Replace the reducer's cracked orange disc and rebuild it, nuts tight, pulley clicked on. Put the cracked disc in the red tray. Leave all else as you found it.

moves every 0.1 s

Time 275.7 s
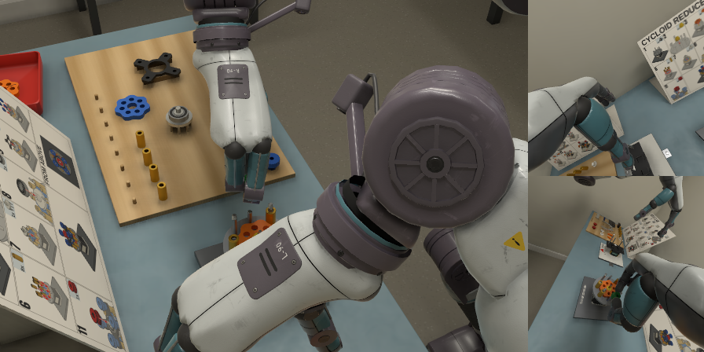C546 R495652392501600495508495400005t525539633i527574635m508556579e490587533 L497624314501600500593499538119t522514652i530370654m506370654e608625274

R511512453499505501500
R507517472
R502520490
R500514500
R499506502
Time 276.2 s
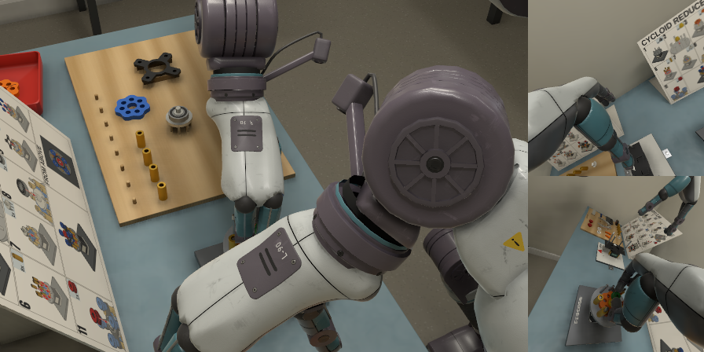C546 R498659379500600494504494400005t525539633i527574635m508556579e485586519 L497624314501600500593500538119t522514652i530370654m506370654e608626274

hold
hold
hold
hold
R499502501
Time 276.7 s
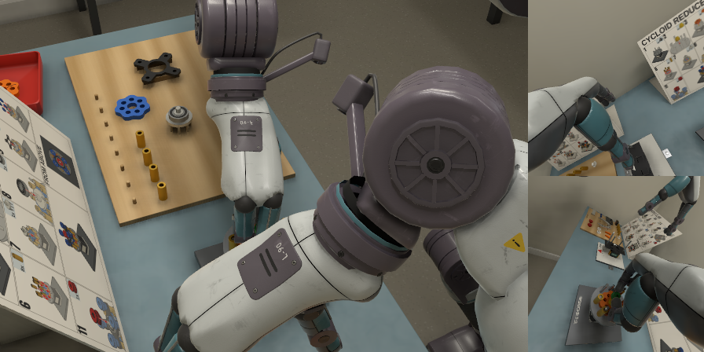C546 R498659379500600494504494400005t525539633i527574635m508556579e485586519 L497624314501600500593500538119t522514652i530370654m506370654e608626274

R499504501500500501500
hold
hold
R500501500
hold
hold
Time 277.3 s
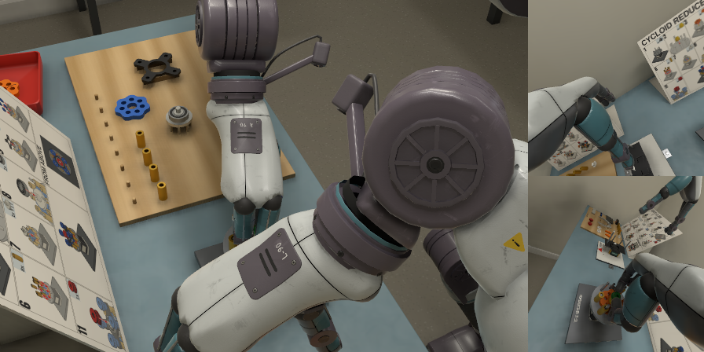C546 R498661379499600494504494400005t525539633i527573635m508556579e485587520 L497624314501600500593499538119t522514652i530370654m506370654e608626274

R500501500500500501500
R501502500499500501500
R501503500499501501500
R500503501499501501500
R500503501499500501500e501497500
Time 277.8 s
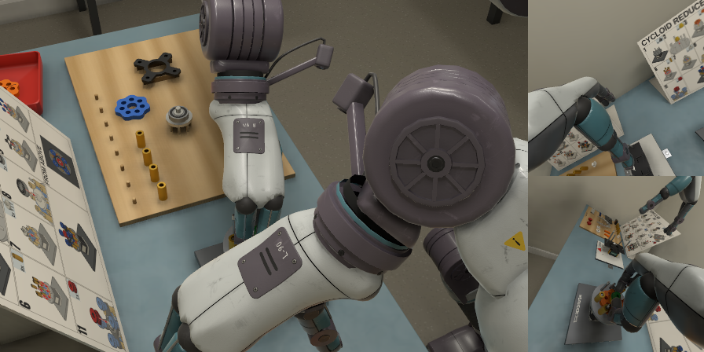C546 R498661379497600492503492400005t524539633i527573635m508556579e485587520 L497624314501600500593500538119t522514652i530370654m506370654e608626274

Re501497500
Rt500504499
Rm500500501
Rt500503499i500497499
Rt500501500i500499500m501500500
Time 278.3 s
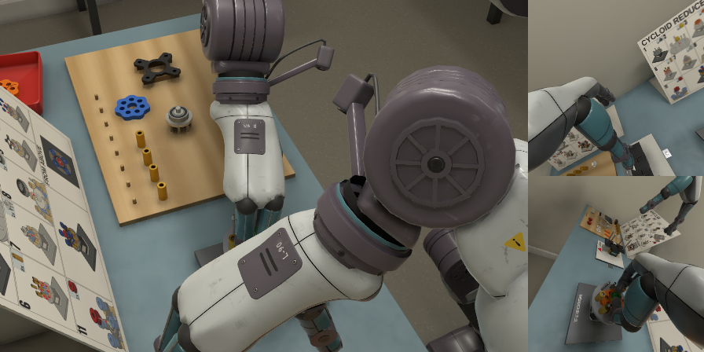C546 R498661379497600492503492400005t525539633i527573635m509556579e486586520 L497624314501600500593500538119t522514652i530370654m506370654e608626274

Rt500499500i500501500m500500499
hold
Rt500498500i500501500
Rt500498500i500502500
Rt500495500i500503500
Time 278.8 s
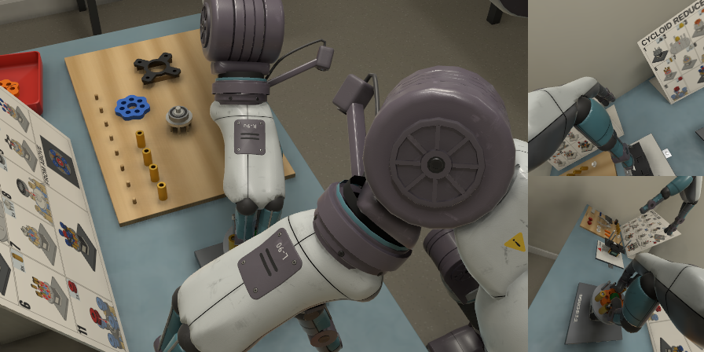C546 R498662379497600492503492400007t525538632i527575635m508556578e486586520 L497624314501600500593500538119t522514652i530370654m506370654e608626274

hold
Rt500494501
R500501500
hold
Rt499497501
Rt499497501
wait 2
R500493501
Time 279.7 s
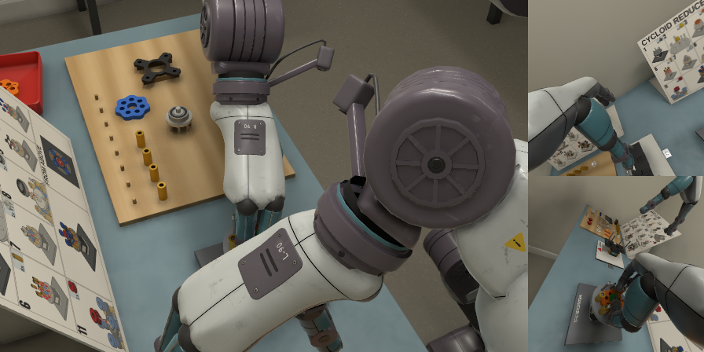C546 R498661379497600492503492400012t525534632i527577635m508556578e486586520 L497624314501600500593500538119t522514652i530370654m506370654e608626274

R498483503
R493474511500498500500t500500501i500502500m500499502
R486472522500495500500t500500501i499505500m500499507
R476481538500492499500t500497500i499508500m500498509e512510539
R468494551501489499500t500493500i498510500m500499509e514520546
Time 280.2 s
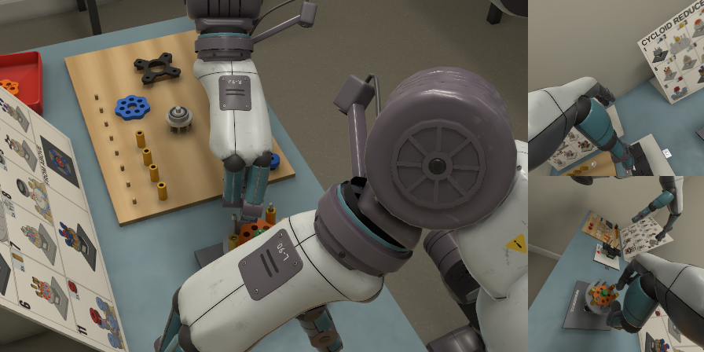C546 R493651388497600492510492401016t524532634i526582635m508554585e489586530 L497624314501600500593500538119t522514652i530370654m506370654e608626274

R463502558502487499500t499490502i498511500m500500507e515527547
R463506559502487499500t497490508i498511506m500501505e515529541
R464509557502487499500t497494506i498508507e515526536
R465513557502487499500t499497503i499504505e514520529
R465516556502488499500t500499501e513517524
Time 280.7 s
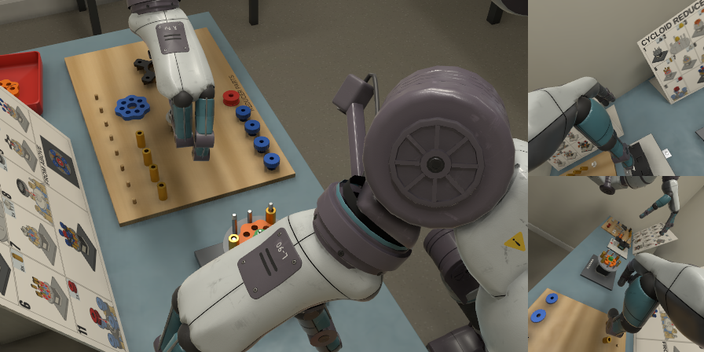C546 R474654417499600493532494405035t522520640i523597642m508554592e497599551 L497624314501600500593500538119t522514652i530370654m506370654e608626274

R465518556503488499500e511515519
R464518557503488499500e509514515
R464517557503487499500t501500500e507511511
R465518557503487500500e506509509
R466519555503488500500e503508505
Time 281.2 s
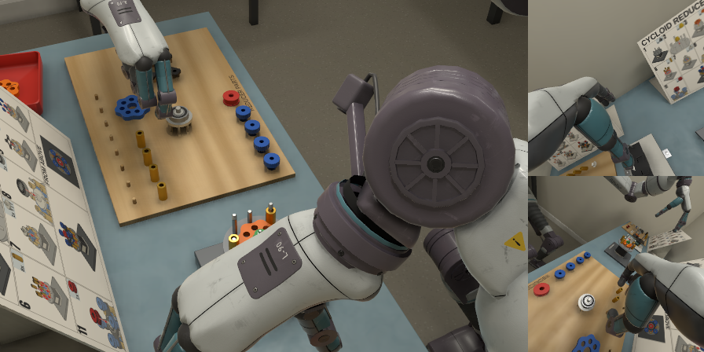C546 R456662447501600495552495415036t523519641i523597642m508554592e502606560 L497624314501600500593500538119t522514652i530370654m506370654e608625274

R470525548503490500500e501508502 Le500498500
R476530538502492500500e499508499
R486530522502495500500
R495527509
R499516501
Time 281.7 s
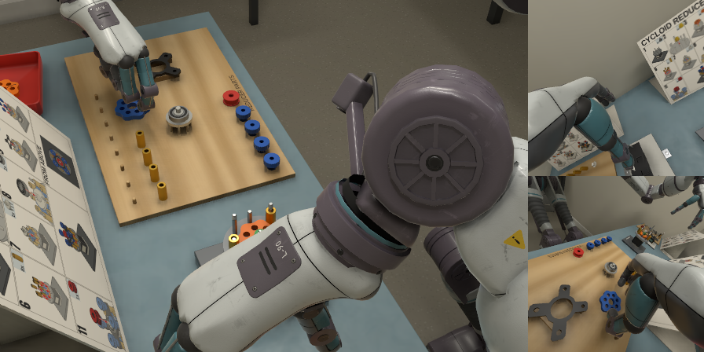C546 R446676463502600497562496421036t523519641i523597642m508554592e502611560 L497624314501600500593500538119t522514652i530370654m506370654e609625274

hold
hold
hold
R501505500
R501510499
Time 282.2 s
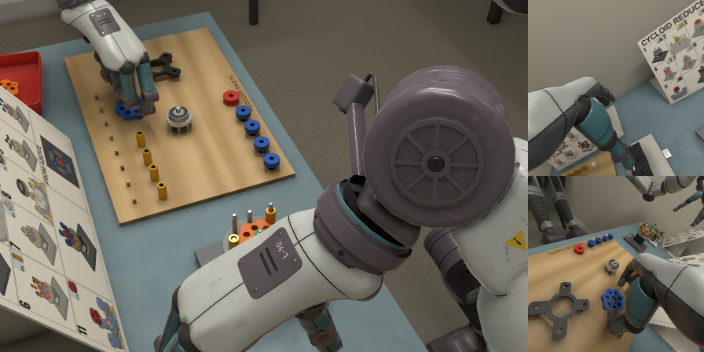C546 R446678463502600498562497421036t523519641i523597642m508554592e502611560 L497624314501600500593500538119t522514652i530370654m506370654e609625274

R500511499
R500508499t500502497i500498497
R500505500t501505493i501495493
R500505500
Rt501504496i501496496
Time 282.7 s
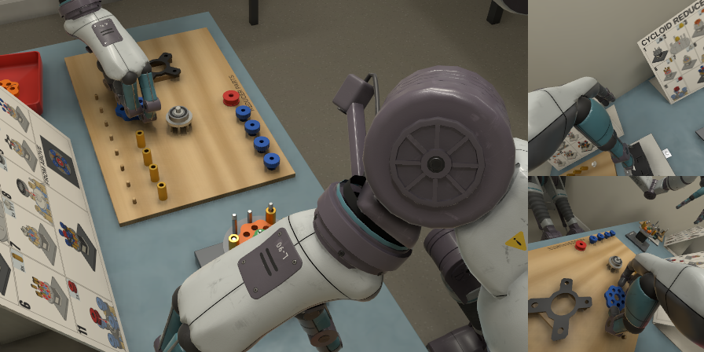C546 R446682463502600498562498421030t524523635i524593636m508554592e502613559 L497624314501600500593500538119t522514652i530370654m506370654e609625274

Rt500499502i500499500
Rt499501503i500497501m500500498
Rm500500496
R500501500t500503499i500497499
Rm500500496
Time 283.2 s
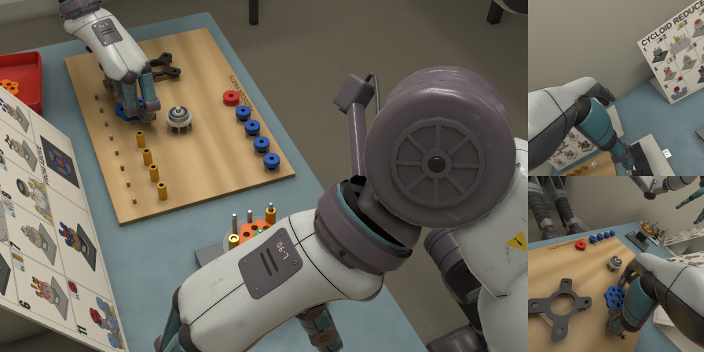C546 R446681463502600498562497421029t523523637i524592637m508555590e502613559 L497624314501600500593500538119t522514652i530370654m506370654e609625274

Rm500500497
R500499500
R500497500
R500496500t501504497i501497499m500500499
R500496500i501496499
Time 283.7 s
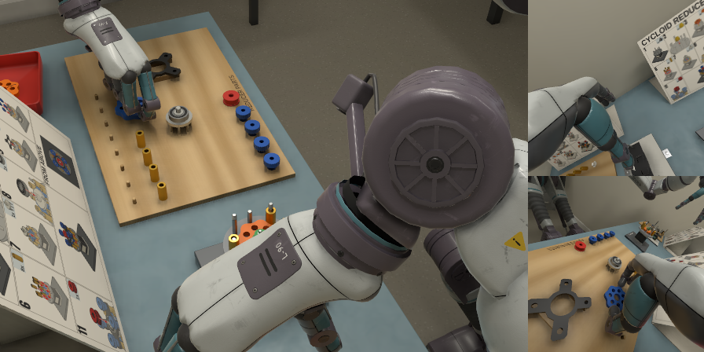C546 R446681463502600498562497421029t524524635i524591636m509555586e502613559 L497624314501600500593499538119t522514652i530370654m506370654e609625274

Rt501505498m500500498
Rt500505498i500495498m500500497
Ri501494498
Rt500506498i501493498m500501497
R500499500
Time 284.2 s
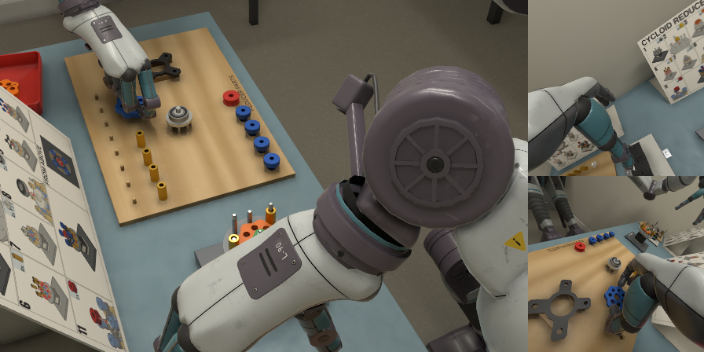C546 R446680463502600498562497421029t524525634i525592636m509555582e502612560 L497624314501600500593500538119t522514652i530370654m506370654e609625274

R500494500t500507498i501492498m500501497
R500487500e501492501
R501475498
R504466494
R514467476501499499500
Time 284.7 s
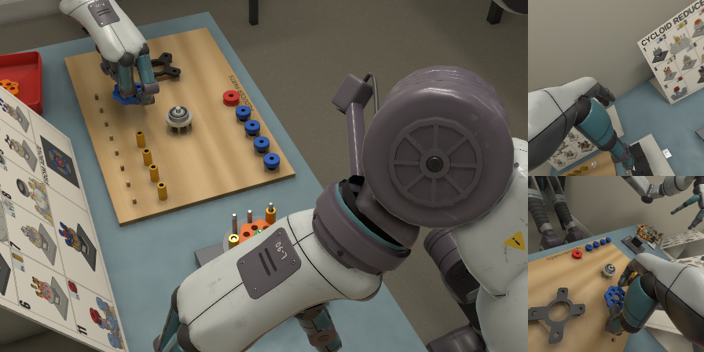C546 R447671462501600498562497421029t524525634i525592636m509556579e502609560 L497624314501600500593499538119t522514652i530370654m506370654e609625274

R526475458501498498500e490489486
R533481446501497498500e485487478
R534482444501497498500e484489475
R535482443501497497500e483491472
R536484444500497497500e482493469
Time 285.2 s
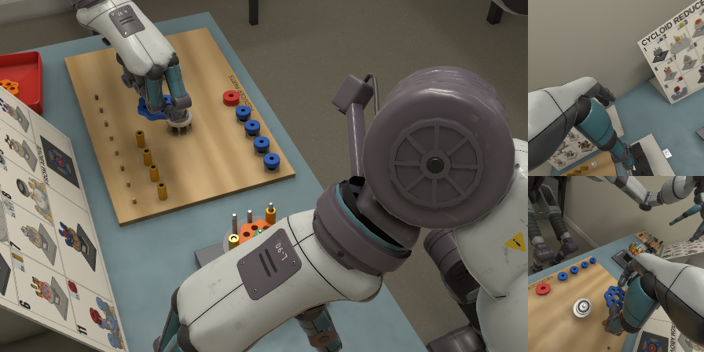C546 R463659436505600501565498424029t524525634i525592636m509556579e495603548 L497624314501600500593499538119t522514652i530370654m506370654e609625274

R535484444500497497500e482492466
R535484443500497498500e482490462
R535486443501497498500e483489460
R536489443501497497500e483490455
R536493442500497497500e484492452
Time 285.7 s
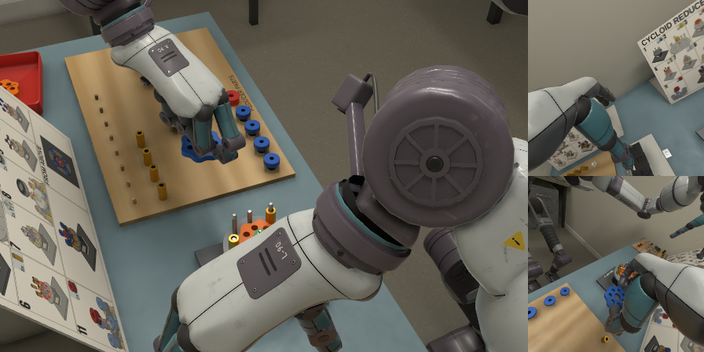C546 R480652410508600503569497428029t524525634i525592636m509556579e486598528 L497624314501600500593499538119t522514652i530370654m506370654e608625274

R535498442500497498500e486494452
R534501445500497498500e488497452
R530502450500498498500e491498455
R521508466500498498500 Le500500500
R511513482e496507482
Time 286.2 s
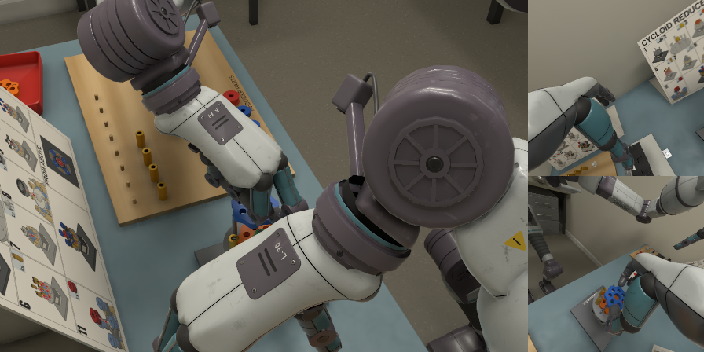C546 R498651382512599506572495431029t524525634i525592636m509556579e480596503 L497624314501600500593499538119t522514652i530370654m506370654e609624274

R503513495
R499503499
hold
hold
R500505500
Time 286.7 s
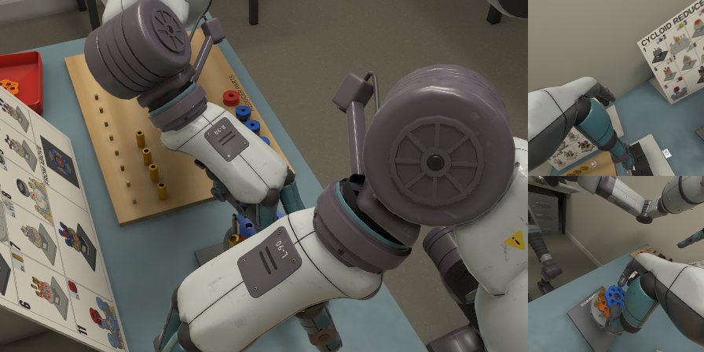C546 R499655380512599505573495432029t524525634i525592636m509556579e480597502 L497624314501600500593500538119t522514652i530370654m506370654e608626274

R501510501499501501500
R501509501
hold
hold
hold
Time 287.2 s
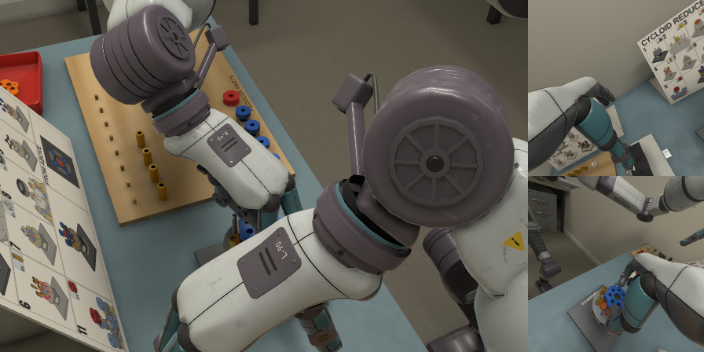C546 R500658380511599504572495431029t524525634i525592636m509556579e480599503 L497624314501600500593500538119t522514652i530370654m506370654e608626274

R499500499501501500500
hold
hold
R500501500
R500502500
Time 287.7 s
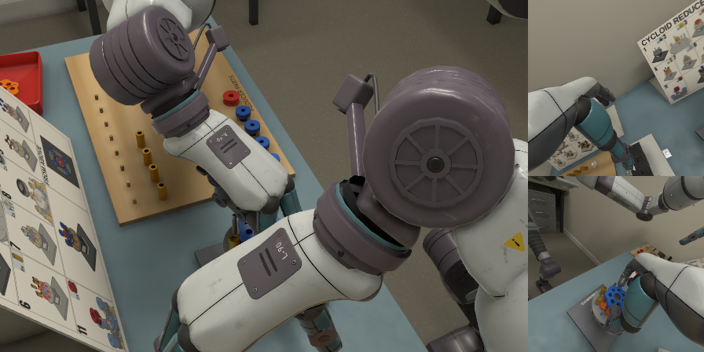C546 R499658379511599505572495430029t524525634i525592636m509556579e480599503 L497624314501600500593500538119t522514652i530370654m506370654e608626274

R500503500
R500503500
hold
R500502500
hold
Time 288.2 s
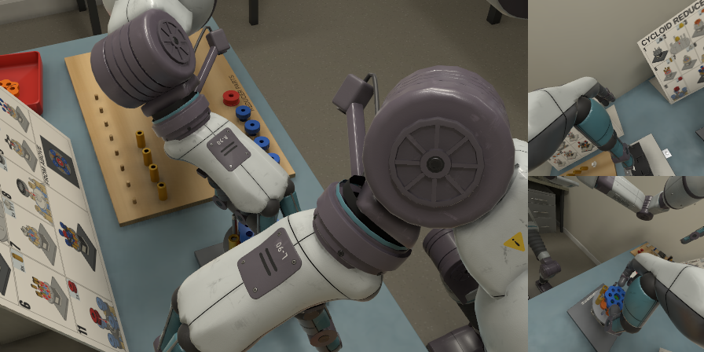C546 R499659380511599505572495430029t524525634i525592636m509556579e480599503 L497624314501600500593500538119t522514652i530370654m506370654e608626274

hold
hold
R499500500500500499500
R499501499
hold
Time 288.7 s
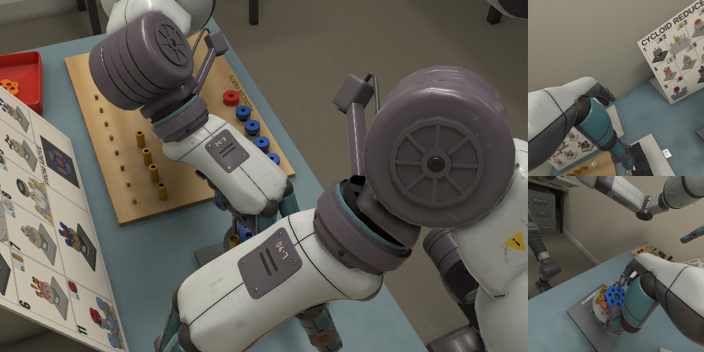C546 R499659379512599505571495430029t524525634i525592636m509556579e480600503 L497624314501600500593500538119t522514652i530370654m506370654e608626274

R500502500
R500502500500499500500
R500503500
hold
R500502500
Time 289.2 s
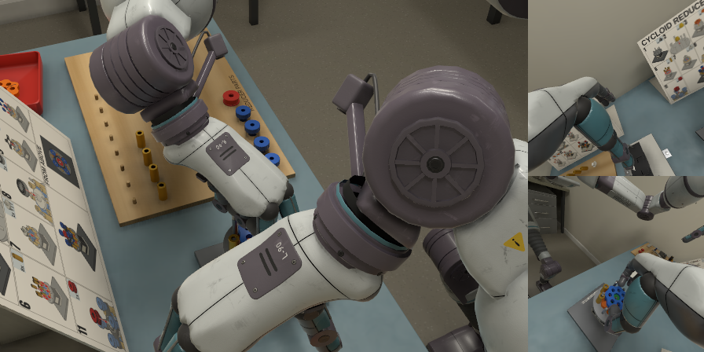C546 R499660380512599505572495431029t524525634i525592636m509556579e479601503 L497624314501600500593500538119t522514652i530370654m506370654e608626274

R500503500
R499504500
R499504500e500498498
R500503499
hold
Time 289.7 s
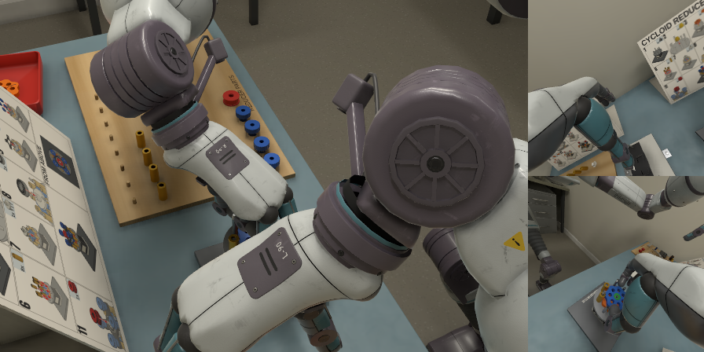C546 R499662379512599505572495431029t525525634i525592636m509556579e479600502 L497624314501600500593500538119t522514652i530370654m506370654e608626274

R500501500
hold
hold
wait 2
R500500500t500506498i501492497m500500499
R500498500t500503499i501496499
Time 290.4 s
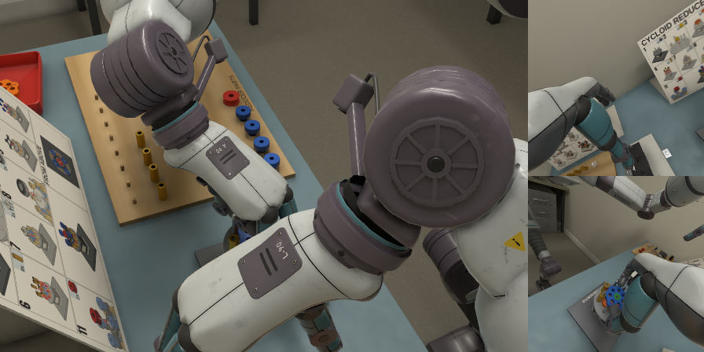C546 R499662380512599505572495431029t525525634i525592636m509556579e479600503 L497624314501600500593500538119t522514652i530370654m506370654e608626274

R500497500t500499500i500500501m500500501
R500496499i500501501m500500501
Ri499501502
R500498500t500498500i499502503
Rt498497503i499503505
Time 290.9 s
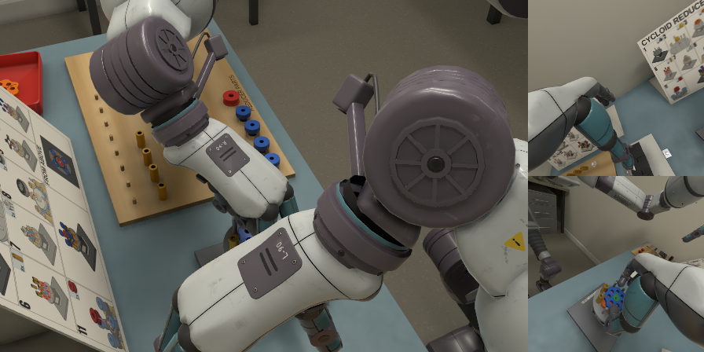C546 R499661379512599505572495431031t525523634i524593638m509556580e480600502 L497624314501600500593500538119t522514652i530370654m506370654e608626274

Rt498496505
Rt498497504
Rt498498503
hold
Rt499499501
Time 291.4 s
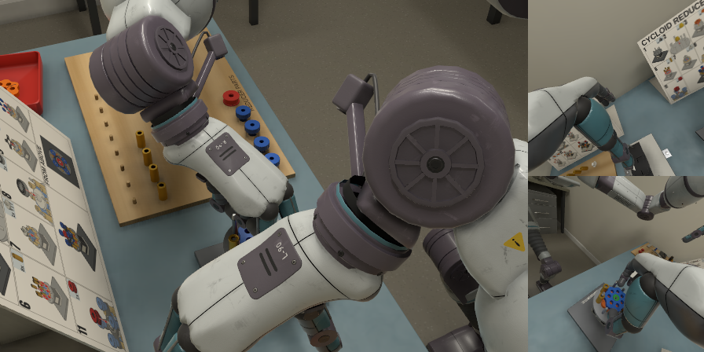C546 R499660380512599505572495431037t523519640i523596642m509556580e480600503 L497624314501600500593500538119t522514652i530370654m506370654e608626274

hold
Rt501500500
hold
Rt501501499
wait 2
R500496500
R500490500
R497483502
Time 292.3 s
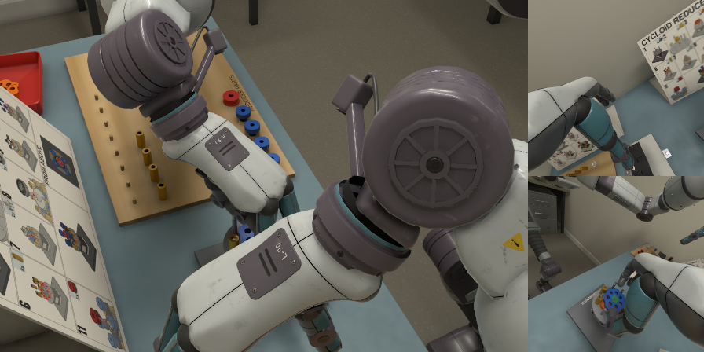C546 R499658380512599505572495431036t524519639i523596642m509556580e480599503 L497624314501600500593499538119t522514652i530370654m506370654e608626274

R492478507499498500500t499501499m500499503e502491506
R482482517498495500500t500505495i501497494m500498513e502496511
R471491529497491501500t500508494i501494493e503502519
R463499536497489501500t501510496i502491495e503509522
R460500538497489501500t500509498i501490498e503509520
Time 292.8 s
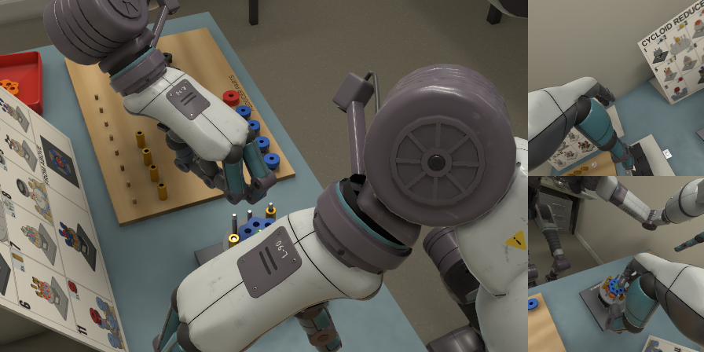C546 R486651392510599501580492441022t524529633i525588635m509554592e481599510 L497624314501600500593500538119t522514652i530370654m506370654e608625274

R462508538497489501500t500506500i501490500e502514517
R463513536497488501500t500504500i500495500e502512514
R465523534497489501500t501505500i501495500e501514510
R469532531498491500500t500496500i500499500
R474536525499492500500t500498499i500496499m500500499
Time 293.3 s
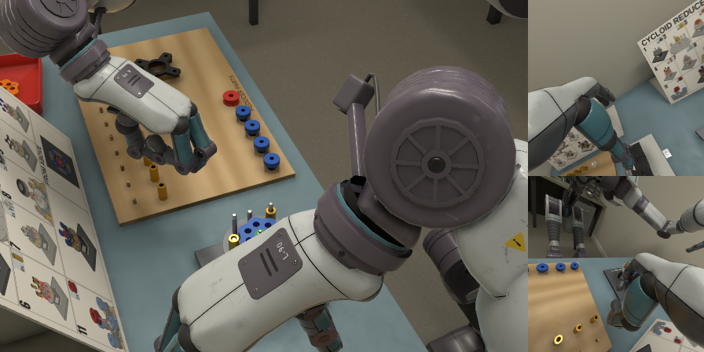C546 R468662409510599496590489457013t524533633i526579635m509554592e482607518 L497624314501600500593500538119t522514652i530370654m506370654e608626274

R480537519499494501500t500499500i500499500m500501500e500517503
R488532511500496501500t500504500e500512501
R495524505t500504500e500509500
R500514501t500501500m500500501e500505499
Rt500502499i500497499m500500499
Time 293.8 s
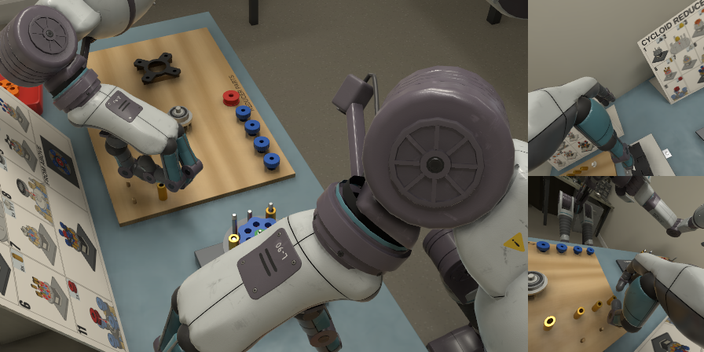C546 R464674413510599496592490462010t524536633i526578635m509555593e482614519 L497624314501600500593500538119t522514652i530370654m506370654e608626274

R500501500t500501500i500501500m500500501
Ri500499500
Rt500502501i500501501m500500501
R500504499
R501511499t500501500i500501500
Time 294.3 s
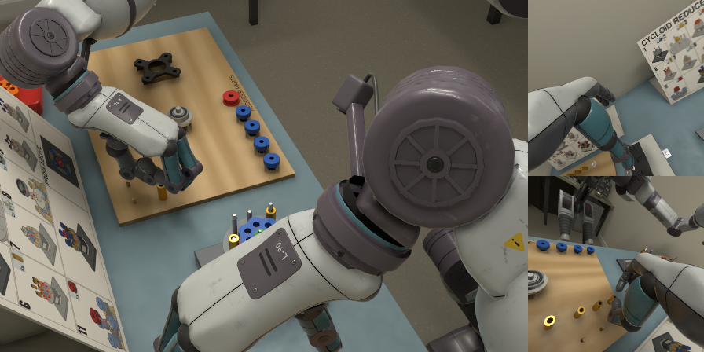C546 R464676413509599497592490462008t524538634i526578636m509555593e482614519 L497624314501600500593500538119t522514652i530370654m506370654e608626274

R501515500
R500513500
R500508500
hold
hold
hold
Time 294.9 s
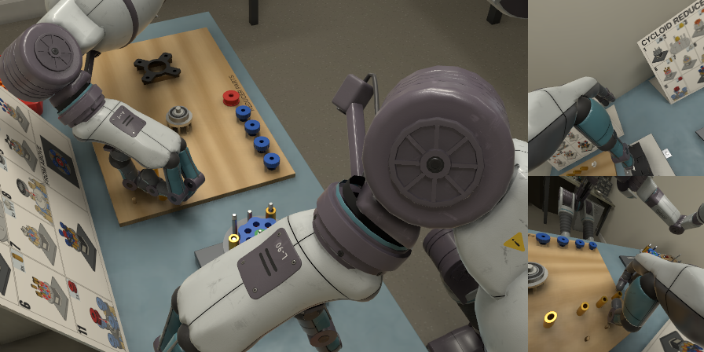C546 R464680413509599497592490462008t524538633i526578635m509555593e482617518 L497624314501600500593500538119t522514652i530370654m506370654e608626274

Rt500504500i500496500
Rt500505500i500495500
Ri501495500
Rt500503500i501495500
Rt500503500i501495500
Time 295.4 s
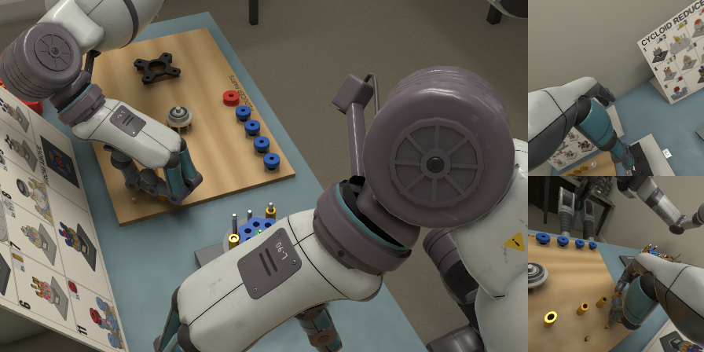C546 R464680413509599496592490462000t524543634i527572636m509555593e482617518 L497624314501600500593500538119t522514652i530370654m506370654e608626274

Rt500499499i500499499
Rt500501498i500498498m500500498
Rt501503497i501497497m500499496
Rt501505498i501496498
Ri501496499m500500496
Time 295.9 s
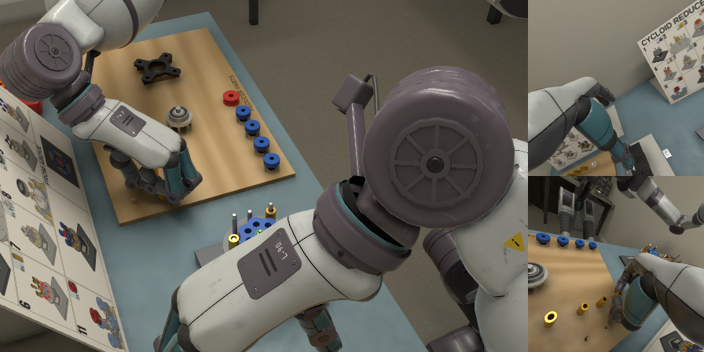C546 R464680413509599497592490462000t524543632i528571634m509554590e482617518 L497624314501600500593499538119t522514652i530370654m506370654e608626274

Ri500496499m500500496
Rt500505499m500500496
Ri500495498m500500496
Rt501505498i501495498m500500496
hold
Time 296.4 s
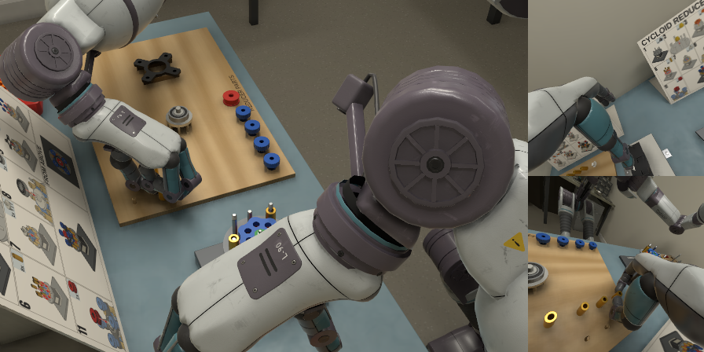C546 R464680413509599497592490462000t524543633i527571635m509554583e482617518 L497624314501600500593500538119t522514652i530370654m506370654e608626274

R500497500m500500496
R500493500
R500485500e500491501
R500479499m500502498e500488500
R502470497e501486502
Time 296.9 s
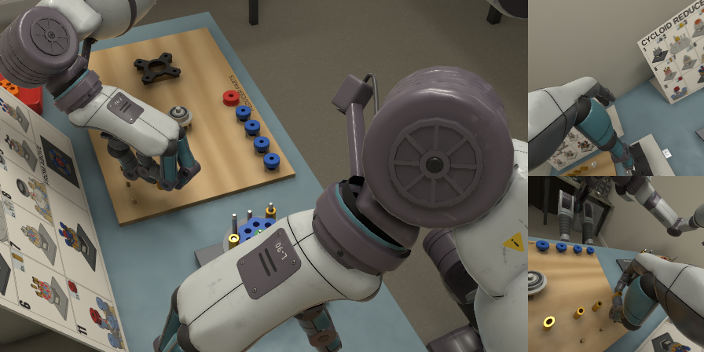C546 R464673413509599496592490462000t524544633i527571635m509555579e482614519 L497624314501600500593500538119t522514652i530370654m506370654e608626274

R505464494500501500500e500484499
R512460486500502500500e500482497
R520459476500503500500e499481492
R527464469500504500500e498483488
R531471464500505499500e498484486
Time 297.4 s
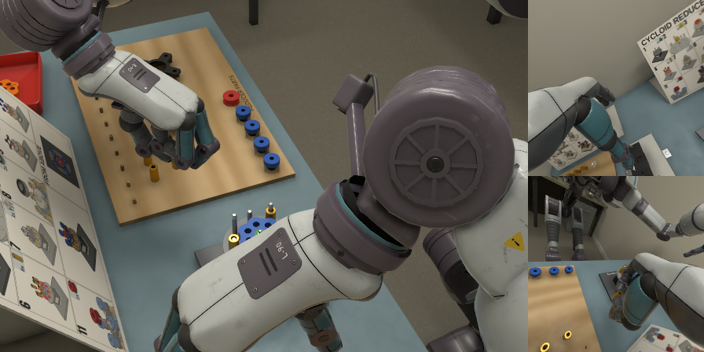C546 R473654402509600496590491457000t524544633i527571635m509556578e481605516 L497624314501600500593499538119t522514652i530370654m506370654e608626274

R534481462500506499500e497489483
R535491461500506500500e497493482
R532498465499505500500e497497483
R527500469499504499500e497499483
R519505478499503499500e498501489
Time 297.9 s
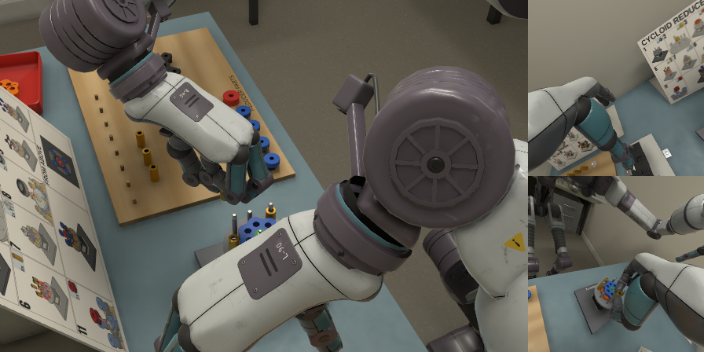C546 R489650386509600496586491450000t524544633i527571635m509556578e480600506 L497624314501600500593499538119t522514652i530370654m506370654e608626274

R510510488499502500500
R504509496499501500500
hold
hold
hold
hold
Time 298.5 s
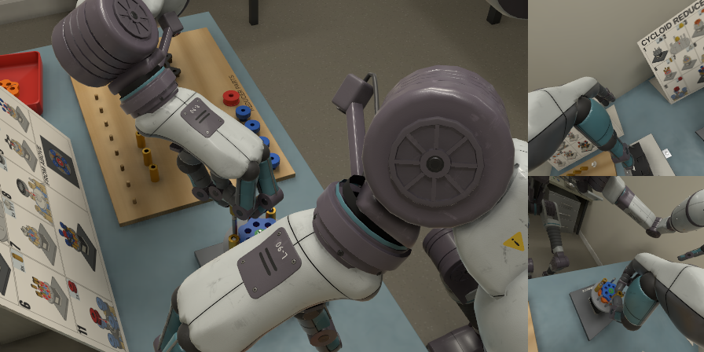C546 R492653382509600495585490448000t524544633i527571635m509556578e480601504 L497624314501600500593500538119t522514652i530370654m506370654e608626274

R499503500
R499506500500501500500
R499509500500501501500
R500511500501501502500
R501512500501500503500
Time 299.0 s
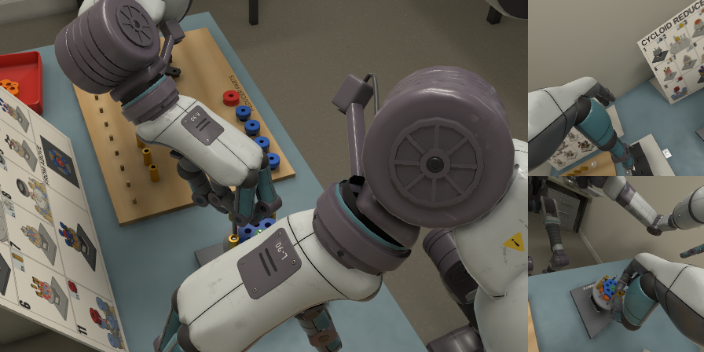C546 R491656382507600496584491447000t524544633i527571635m509556578e479603504 L497624314501600500593499538119t522514652i530370654m506370654e608626274

R501513499501500503500e500499499
R500513499e500499499
R500510500501500501500t501504499i501496498e500501500
R500507500t500501500i500499500
Rt500499500i500501500
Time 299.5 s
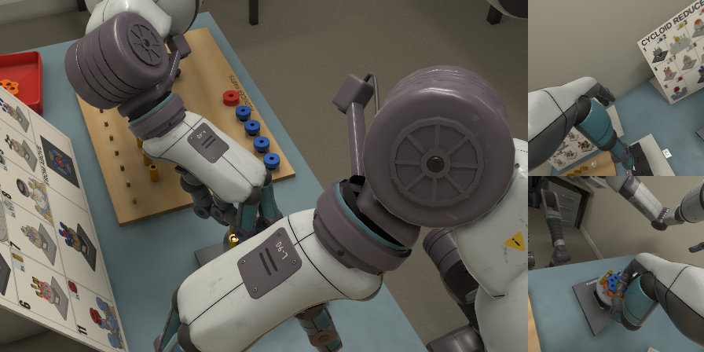C546 R491662382505600497585495447000t524543633i528571635m509556578e479603504 L497624314501600500593500538119t522514652i530370654m506370654e608626274

hold
Ri500502500
Rt500499499
Rt500497499i499504500
R501501500
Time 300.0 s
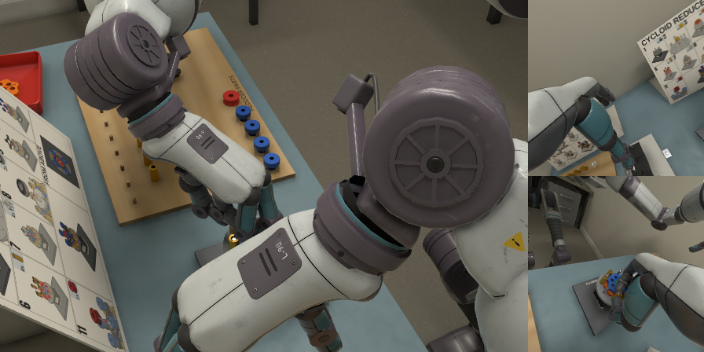C546 R491662382505600497585494447003t524541633i527572635m509556578e479603504 L497624314501600500593500538119t522514652i530370654m506370654e608626274

Rt500498500i499504501
Rt500500501
Rt500501500i500504502
hold
Rt500501500
